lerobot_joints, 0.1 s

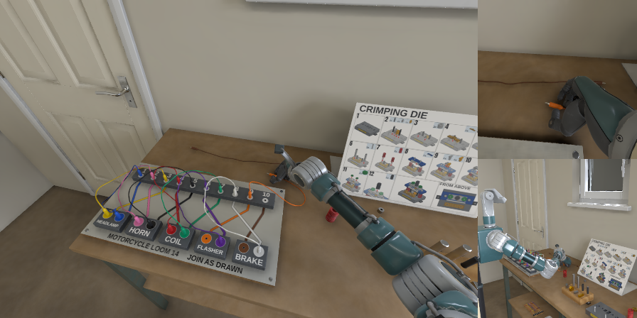R joints 50 25 -61 81 36 -52 77, 662 18 849, 5 55 -84, 97 -23 -9, 11, tips 17 29 106, 18 65 108, 6 43 74, -10 40 66, -21 39 59. Torso joints 704. Base. Camera 133 17 1430, 70 18 -69, 24 -97 0
{"j1.pos": 50.4, "j2.pos": 24.7, "j3.pos": -60.6, "j4.pos": 80.5, "j5.pos": 35.9, "j6.pos": -52.2, "j7.pos": 76.9, "grip.pos": 11, "thumb_x.pos": 17.2, "thumb_y.pos": 28.7, "thumb_z.pos": 106.1, "index_x.pos": 17.7, "index_y.pos": 65.3, "index_z.pos": 107.7, "middle_x.pos": 6.4, "middle_y.pos": 43.3, "middle_z.pos": 73.8, "ring_x.pos": -9.6, "ring_y.pos": 40.0, "ring_z.pos": 65.7, "little_x.pos": -21.0, "little_y.pos": 39.4, "little_z.pos": 59.2, "t1.pos": 704.1, "forward.pos": 0.0, "left.pos": 0.0, "turn_left.pos": 0.0}

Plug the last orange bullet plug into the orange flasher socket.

{"j1.pos": 50.3, "j2.pos": 24.6, "j3.pos": -60.6, "j4.pos": 80.1, "j5.pos": 36.3, "j6.pos": -51.9, "j7.pos": 76.8, "grip.pos": 4, "thumb_x.pos": 17.2, "thumb_y.pos": 33.7, "thumb_z.pos": 106.1, "index_x.pos": 17.7, "index_y.pos": 60.3, "index_z.pos": 107.7, "middle_x.pos": 6.4, "middle_y.pos": 43.2, "middle_z.pos": 73.8, "ring_x.pos": -9.6, "ring_y.pos": 40.1, "ring_z.pos": 65.4, "little_x.pos": -20.8, "little_y.pos": 39.4, "little_z.pos": 59.2, "t1.pos": 703.8, "forward.pos": 0.0, "left.pos": -0.1, "turn_left.pos": 0.0}
